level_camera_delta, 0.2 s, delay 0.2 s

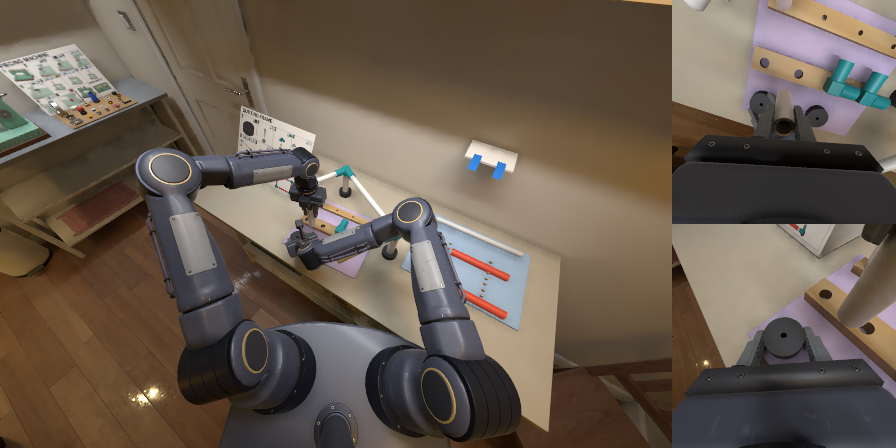R -151 747 472, -35 64 69, 89 0 45, 55. L -90 628 503, 0 100 1, 96 0 -27, 26. Base. Camera 775, 0 81 59, 100 0 0

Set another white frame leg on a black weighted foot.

R500501500500500500490 L448503476499468500492 B500500500
